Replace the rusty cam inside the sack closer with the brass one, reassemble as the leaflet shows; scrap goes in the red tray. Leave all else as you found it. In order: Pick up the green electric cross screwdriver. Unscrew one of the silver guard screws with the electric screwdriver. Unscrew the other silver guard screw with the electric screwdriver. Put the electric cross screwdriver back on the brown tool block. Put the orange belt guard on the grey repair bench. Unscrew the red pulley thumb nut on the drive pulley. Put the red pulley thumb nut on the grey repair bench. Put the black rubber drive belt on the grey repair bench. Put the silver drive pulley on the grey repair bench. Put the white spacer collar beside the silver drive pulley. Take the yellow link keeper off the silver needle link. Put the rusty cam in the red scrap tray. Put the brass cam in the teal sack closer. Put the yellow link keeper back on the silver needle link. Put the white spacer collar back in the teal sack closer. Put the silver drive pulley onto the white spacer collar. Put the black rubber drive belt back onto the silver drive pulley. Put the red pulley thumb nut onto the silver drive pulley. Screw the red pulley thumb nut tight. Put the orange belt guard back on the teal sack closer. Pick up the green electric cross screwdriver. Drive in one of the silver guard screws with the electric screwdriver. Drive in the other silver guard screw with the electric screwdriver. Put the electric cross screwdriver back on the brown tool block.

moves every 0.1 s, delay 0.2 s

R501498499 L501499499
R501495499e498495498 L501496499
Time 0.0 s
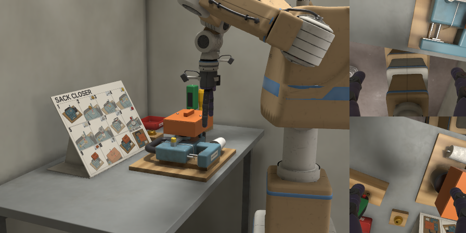C513 R537576688500600500480500402126t500426646i500574647e586481694 L525578580500600500520500598126t500575646i500426647e517488530

R501488499e497485496 L501489498e498496501
R501481498e496476495 L501481498e497491500
R501477498e496473495 L501478498e497487501
R501479498e496476497 L501480498e498488502
R501485499e496482497 L501485499e498492502
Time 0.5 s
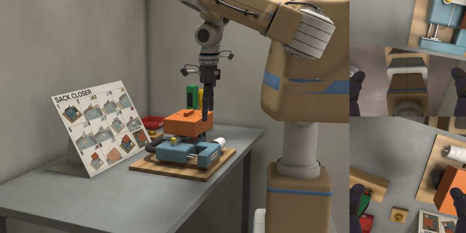C513 R537570688500600500480500402126t500426646i500574647e586474693 L525573580500600500520500598126t500575646i500426647e516485530

Le499499502
hold
hold
hold
R501491498
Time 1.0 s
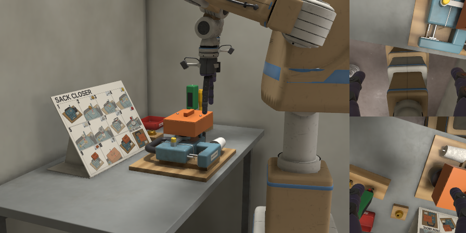C513 R537566688500600500480500402126t500426646i500574647e585467692 L525568580500600500520500598126t500575646i500426647e515482530

R501484498
R501482498
R502485499
R501491499
hold
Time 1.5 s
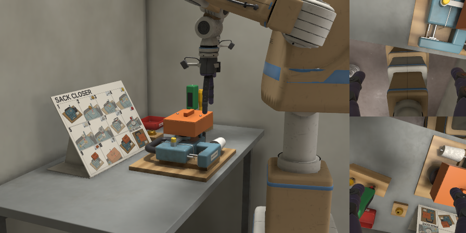C513 R537560688500600500480500402126t500426646i500574647e587464691 L525568580500600500520500598126t500575646i500426647e515482530

R501498499
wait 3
R502498498
R502497497
hold
hold
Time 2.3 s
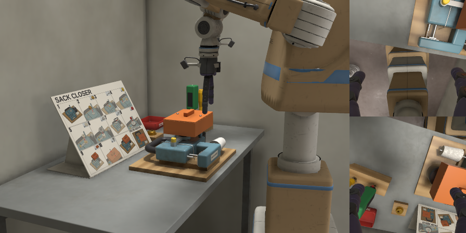C513 R537559688500600500480500402126t500426646i500574647e588464690 L525568580500600500520500598126t500575646i500426647e515482530

hold
B501498497
B506489484
B513476467
B518466452
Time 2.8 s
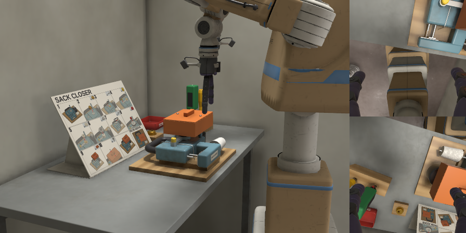C513 R538558688500600500479500402126t500426646i500574647e588463691 L525568581500600500521500598126t500575646i500426647e515482530

B520461445
B520462447
B516468456
B509482474
hold
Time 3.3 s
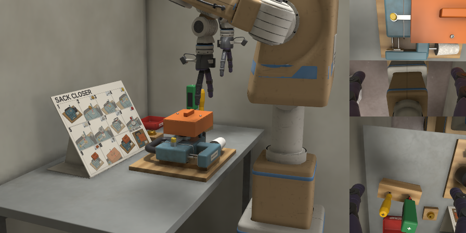C513 R555559715500600500464500407126t500426646i500574647e605464709 L524568611500600499537501593126t500575646i500426647e506482563

hold
hold
hold
hold
hold
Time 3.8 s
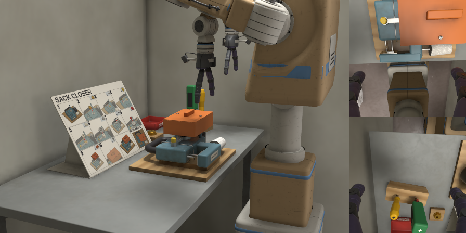C513 R560558720500600500459500409126t500426646i500574647e610463713 L525568617500600500541500591126t500575646i500426647e504482571

hold
hold
hold
hold
hold
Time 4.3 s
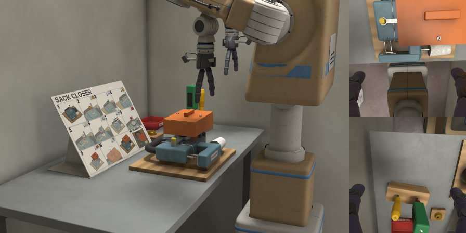C513 R561559721500600500459500409126t500426646i500574647e610463713 L525568618500600500541500591126t500575646i500426647e505482572

R501498500499501501500
R502497500498503502500
R502497502497505504500e510503502
R503497504496507506500
R504496505495509507500e518506503
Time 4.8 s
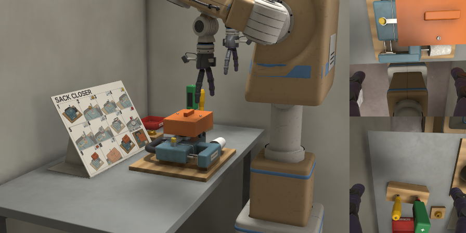C513 R561558721498600498457497410126t500426646i500574647e612464713 L525568618500600500541500591126t500575646i500426647e505482572

R505496507494511507500e520508504
R507497510493513508500e523511504
R508500510492514509500e525515504
R508502509490516509500e527520505
R506504507489516510500e525524505
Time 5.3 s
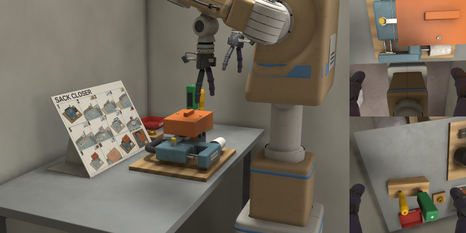C513 R562557725485598490443483419126t500426646i500574647e623468715 L525568618500600500541500591126t500575646i500426647e505482572

R503508504487515510500e522528506
R499511500486514511500e520533506
R493514495484513511500e515538507
R487515490483511511500e510541507
R480516484482508511500e502542507
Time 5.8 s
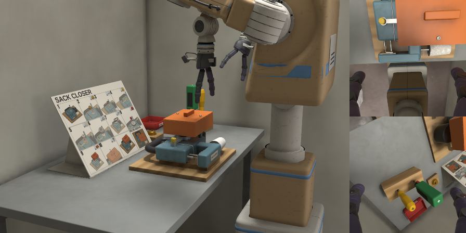C513 R563562729459587474429451449126t500426646i500574647e638482717 L526568618500600500541500591126t500575646i500426647e505482572

R473515478481505510500e493543508
R466513473481503509500
R460510469483500508500e478539508
R456507464484497507500e468537509
R453500462486494506500e461526507
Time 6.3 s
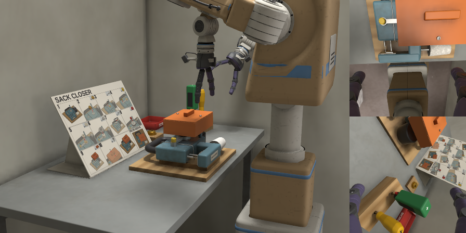C513 R548570718441565452436426479126t500426646i500574647e637504721 L525568618500600500541500591126t500575646i500426647e504482571

R457499462489493502500e457516506
R461498464493492498500e453508504
R466498469497492495500e452499502
R470497474500493492500e452490500
R474496482504495489500e453482498
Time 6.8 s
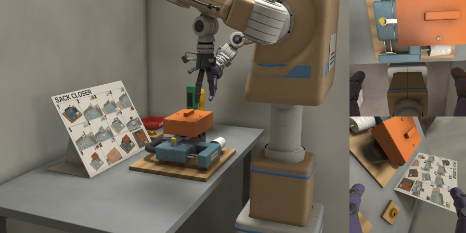C513 R527571700445551433441420488126t500426646i500574647e617516725 L525568618500600500541500591126t500575646i500426647e505482571

R479496490507497485500e454475493
R483496499510501482500e456470491
R486492509513505482500e461465489
R488487518516507483500e465461485
R491482527518512482500e468460482
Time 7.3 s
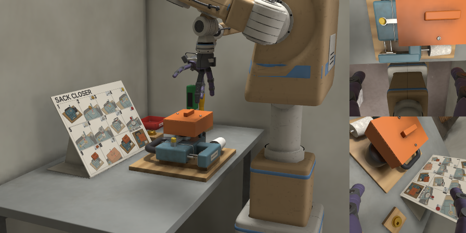C513 R513571694465569436423440478126t500426646i500574647e593506723 L525568618500600499541500591126t500575646i500426647e505482572

R497481536520521478500e470462478
R505482538519530476500e474466478
R511487535516535477500e478476480
R514490528513534481500e480484482
R515492521512530484500
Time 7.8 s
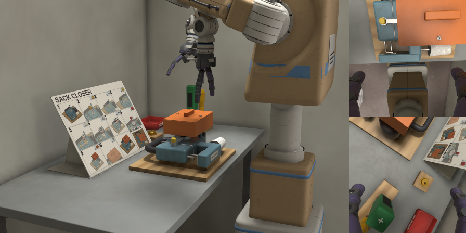C513 R511563712481594472402480499126t500426646i500574647e578485714 L525568618500600500541500591126t500575646i500426647e505482572

R514492516511526487500
R513493511509522490500
R511494507507517493500
R508495505505513495500
R506496502503508497500
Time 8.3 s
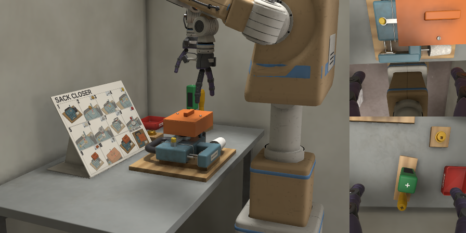C513 R518559724497600496411499545126t500426646i500574647e572479707 L525568618500600500541500591126t500575646i500426647e505482572

hold
R502498498
hold
hold
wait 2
R502499498
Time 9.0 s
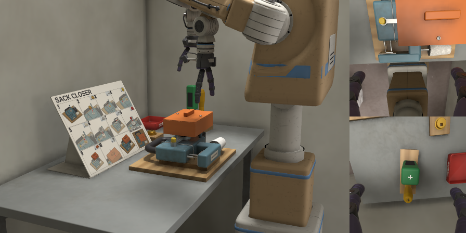C513 R520558726500600499416500554126t500426646i500574647e571478706 L525568618500600500541500591126t500575646i500426647e505482572

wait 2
R501500498t500501500i500499500 L500499498t500499500i500501500
R500508499t500512500i500488500 L497499495500497500500t500488500i500512500
R499516500501500500500 L494499492500493500500i500512500e496496494
R498519500t500510499i500489499 L490499489500488500500t500489500i500511500e495492490
R499516500t500507499i500490499 L486499487500485500500t500493500i500511500e493492487
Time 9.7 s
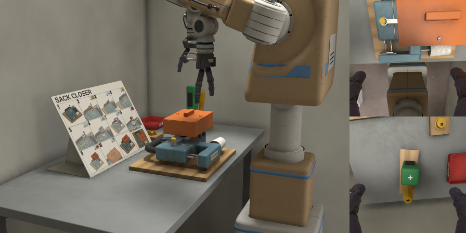C513 R520560726500600499416500554125t500429647i500570647e570480706 L525568618500600499539500592125t500571646i500430647e504482571

R500509499t500506500i500489500 L484499485500483500500t500494500i500511500e492493485
Rt500506500i500488500 L484499484500482500500t500495500i500511500e490497485
Rt500506500i500487500 L484499483500482500500t500494500i500511500e489500485
Rt500507500i500488500 L484499483500483500500t500493500i500511500
Rt500508500i500495500 L483499484500483500500t500492500i500511500
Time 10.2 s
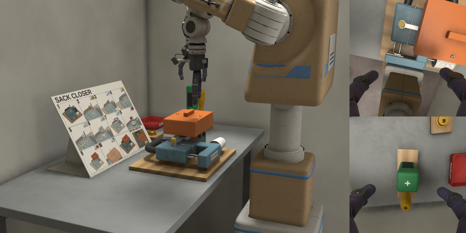C513 R519567727500600500416500554091t500444646i500551647e569484707 L517568611500600500512500599092t500556646i500448647e500478564

Rt500508500i500495500 L483499484500482500500t500492500i500512500e492499485
Rt500508500 L483499484500482501500t500492500i500512500e495495486
Rt500499500i500499500 L484499484500482501500t500492500i500512500e494497485
Rt500509500i500481497 L484499484500482500500t500493500i500512500e493501485
Rt500504500i500499500 L484499484500482500500t500489500i500506500
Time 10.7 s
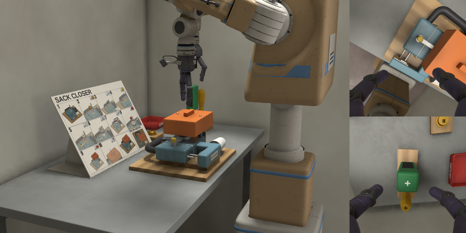C513 R519567727500600500416500554068t500455646i500540647e569484707 L508568603500600500479500598063t500545646i500465647e495477555

Rt500516498i500481496 L483499484500482500500t500488500i500506500
Rt500501500i500508501 L484499484500483500500t500488500
Rt500498500i500508501 L483499484500482500500t500495499i500509498
Rt500494501 L483500484500482500500t500482494i500528489
L483500484500482500500t500493498i500508497
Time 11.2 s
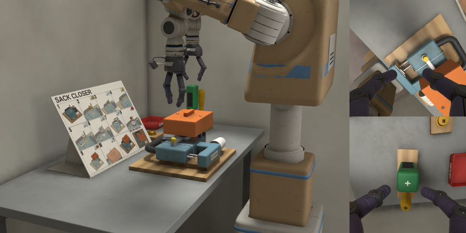C513 R519567727500600500416500554044t500467645i500527645e569484707 L498568595500600500448500585036t500529647i500477647e491478546

L484499484500483500500t500499501i500492502e498497488
L484498484500483500500e500494489
L484498484500482501500e499497488
L485499484500483500500e498501489
L485499486500484500500
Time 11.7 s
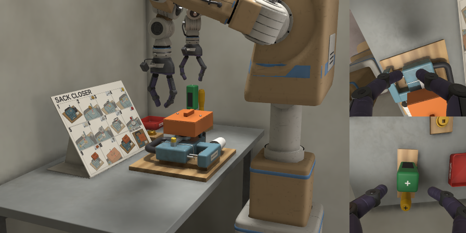C513 R519567727500600500416500554061t500461646i500538647e569484707 L490569588500600500425500566019t500520645i500485645e489478537

L489499489500488500500
L493499492500492500500
L497499495
hold
hold
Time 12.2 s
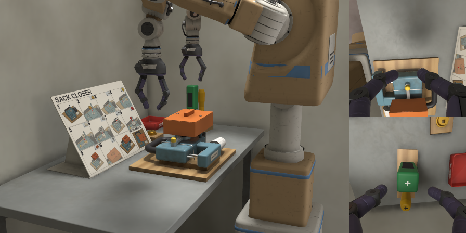C513 R519567727500600500416500554061t500461646i500539647e569484707 L482569582501600500409500542028t500522646i500478646e488478531

hold
hold
hold
L502498498
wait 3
R501508499
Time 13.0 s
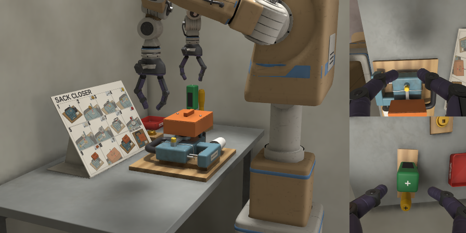C513 R519567727500600500416500554061t500461646i500539647e569484707 L482568581500600500409500541028t500522646i500478646e488478531

R501519499
R501529498
R502535498
R502538498
R501537499
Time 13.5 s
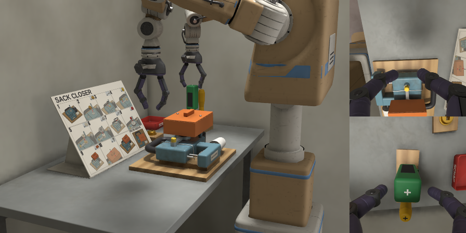C513 R519575727500600500416500554061t500461646i500539647e568488708 L482568581500600500409500541028t500522646i500478646e488478531

R501529499
R501519498e495521498
R501509498
hold
hold
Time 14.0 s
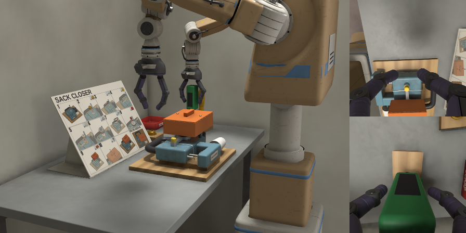C513 R519594727500600500416500554061t500461646i500539647e566501709 L482568581500600500409500541028t500522646i500478646e488478531

hold
hold
hold
R502498499
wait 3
Rt500505500i500495500
hold
Rt500505500i500495500
Rt500505500i500495500
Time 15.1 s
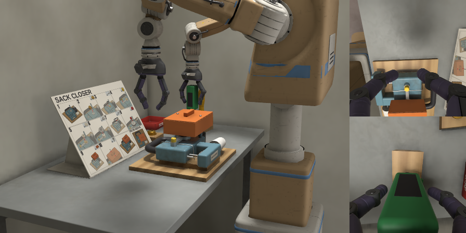C513 R519594727500600500416500554061t500461646i500539647e567502709 L482568581500600500409500541028t500522646i500478646e488478531

Rt500505500i500495500
Rt500505500i500495500
Rt500505500i500495500
Rt500505500i500495500
R501498499t500500499i500495500
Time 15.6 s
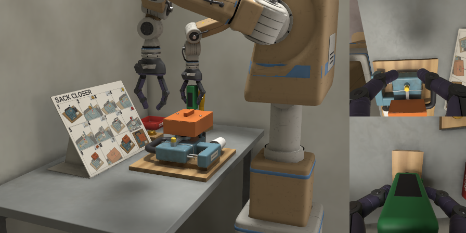C513 R519594727500600500416500554044t500470646i500530647e567502709 L482568581500600500409500541028t500522646i500478646e488478531

Rt500502499i500498499
Rt500519494i500474491
R502498498t500536484i500454475
Rt500545474i500443458
R502496498
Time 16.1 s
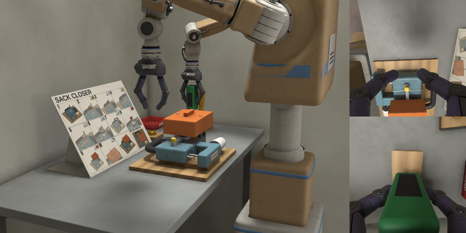C513 R519594727500600500416500554037t500472646i500526646e566502709 L482568581501600500409500541028t500522646i500478646e488478531

R501486498500498500500i500443458
R501474499500496500500
R501461498500494500500
R502449497500493500500
R502444497500492500500
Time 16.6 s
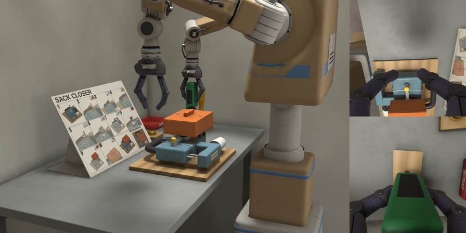C513 R519589727500600500414500551034t500475645i500526646e567499709 L482568581501600500409500541028t500522646i500478646e488478531

R502442496500491499500
R502444491500490499500e496466484
R501445484500489500500e499462482
R503452472500488499500e503465483
R504461461500487499500e505467484 L502498498500499501500
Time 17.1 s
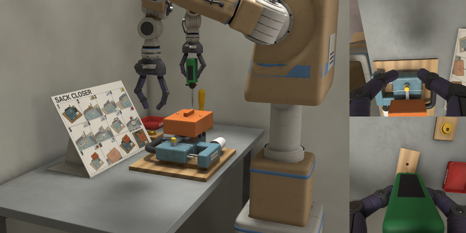C513 R519561726500600500407500537034t500475645i500526646e570482707 L482569581501600500409500541028t500522646i500478646e488478531

R504473451500488499500e506473486
R505485445500489499500e504483490 L501499499500500500500
R504494444499490500500e499492492
R503499444499491500500e496492489
R504501442499491500500e493490485
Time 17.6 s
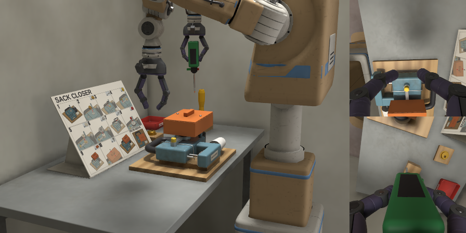C513 R520545708500600501401500517034t500475645i500526646e575465701 L482568581500600500409500540028t500522646i500478646e488478531

R504500443499491499500e489493484
R504500443499491500500e486496483
R504500444499491500500
R504500443499491500500
R504500444499491500500
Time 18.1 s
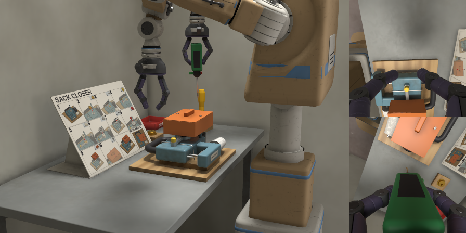C513 R521545675500600501400500498034t500475645i500526646e572461694 L482568581500600500409500541028t500522646i500478646e488478531

R504501445499492500500
R503502450499493500500
R503503461
R503502473499498500500
R502500487
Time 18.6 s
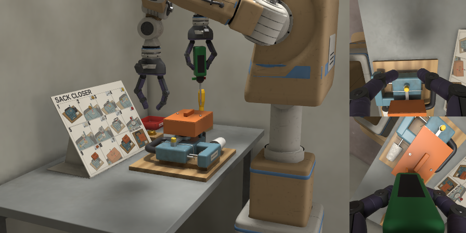C513 R523546646500600501402500483034t500475645i500526646e562460681 L482568581500600500409500541028t500522646i500478646e488478531

hold
Rt500542476i500442457
hold
hold
hold
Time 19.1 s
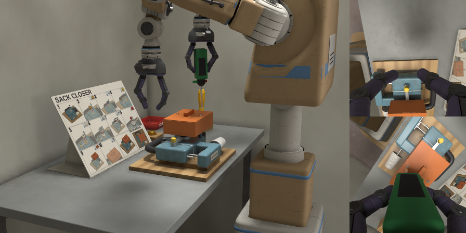C513 R523547639500600500402500481034t500475645i500526646e560461677 L482568581500600500409500541028t500522646i500478646e488478531

R502499500
R502499501
hold
hold
R501498500
hold
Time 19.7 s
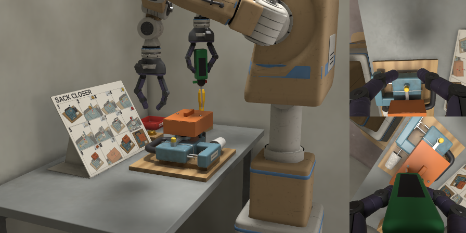C513 R523548639500600500402500481034t500475645i500526646e560461678 L482568581500600500409500541028t500522646i500478646e488478531

R502501500
R502506500500500502500
R502509500501500503500
R502508500
R502507499500500501500
R501507499
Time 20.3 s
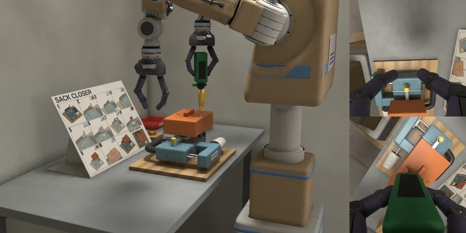C513 R523551639497600501402498481034t500475645i500526646e559463678 L482568581500600500409500541028t500522646i500478646e488478531

R501506500500500501500
R502505500
R502506501
R501506501
R501506501t500542476i500442459
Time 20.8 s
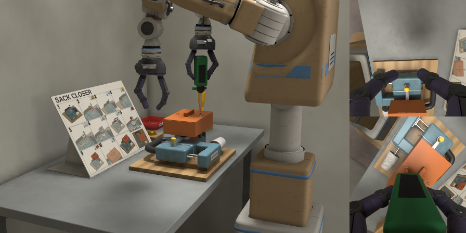C513 R523554639496600501402497481034t500476645i500526646e557465679 L482568581500600500409500541028t500522646i500478646e488478531

hold
hold
hold
hold
R502506501
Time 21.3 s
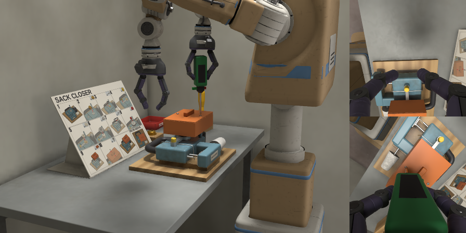C513 R523554639496600501402496481034t500476644i500527646e557465679 L482568581500600500409500541028t500522646i500478646e488478531

hold
hold
R502506501
hold
hold
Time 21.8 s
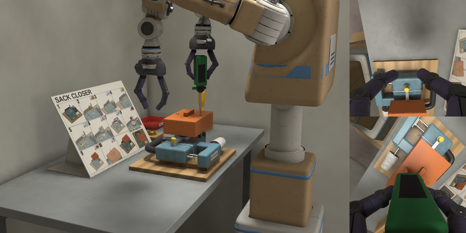C513 R523554639496600501402496481034t500476644i500527646e557465679 L482568581500600500409500541028t500522646i500478646e488478531

hold
hold
hold
hold
hold
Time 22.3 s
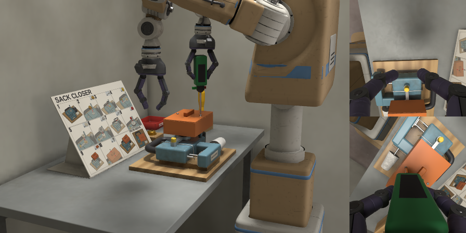C513 R523553639496600501402496481034t500476644i500527646e557465679 L482568581500600500409500541028t500522646i500478646e488478531

R502507502
hold
R502507501
hold
R503507501
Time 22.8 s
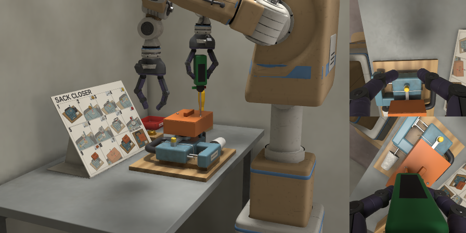C513 R523553639496600501402496481034t500476644i500527646e558465679 L482568581500600500409500541028t500522646i500478646e488478531

hold
hold
hold
R502507501
hold
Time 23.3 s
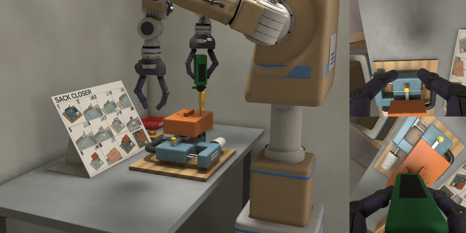C513 R523553639496600501402496481034t500476644i500527646e558465679 L482568581500600500409500541028t500522646i500478646e488478531

hold
hold
hold
R502506501
R502501501
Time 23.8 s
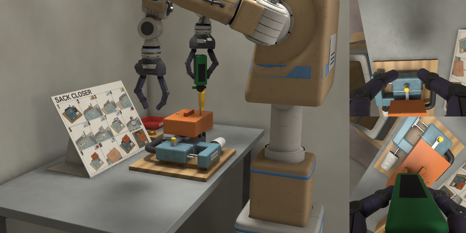C513 R523553639496600501402496481034t500476644i500527646e558465679 L482568581500600500409500541028t500522646i500478646e488478531

R502491501
R495483504
R481479510
R469484515
R462494517e491503484
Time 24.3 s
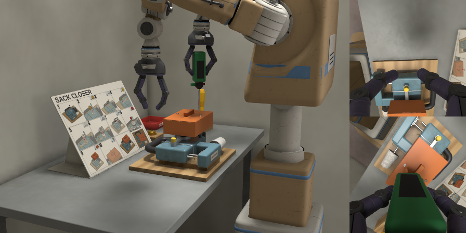C513 R521549640497600501402497481034t500476644i500527646e559463679 L482568581500600500409500541028t500522646i500478646e488478531

R465501516e488506483
R474502512e489508487
R486501507e493506492
R496500504e496503496
R501498501e498501498
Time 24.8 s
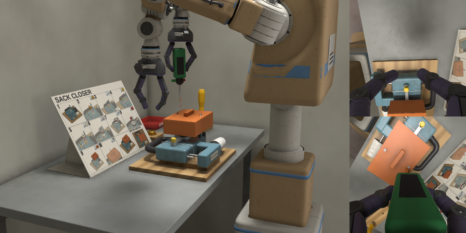C513 R504547648497600500402497481034t500476644i500527646e555464672 L481568581500600500409500541028t500522646i500478646e488478531

Re498502498
hold
hold
R502503500500500501500
R502508500
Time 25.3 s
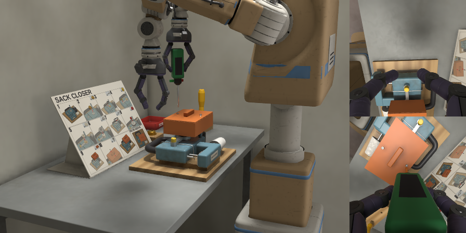C513 R502548649497600501402497481034t500476644i500527646e554465671 L482568581500600500409500541028t500522646i500478646e488478531

R502509500499500501500
R502508500
R502507500
R501506500
R502506500
